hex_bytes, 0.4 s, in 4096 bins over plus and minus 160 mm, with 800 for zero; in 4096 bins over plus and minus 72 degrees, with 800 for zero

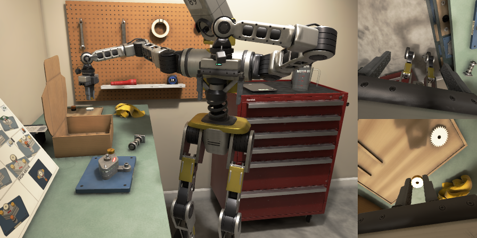R -474 362 1479, 0 100 0, 34 0 94, 23. L 126 205 843, 0 100 0, -93 0 38, 110. Base. Camera 472, 0 31 95, 100 -1 0

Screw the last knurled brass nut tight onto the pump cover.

54A4B66108068016F6D71800800800800800800000800800800
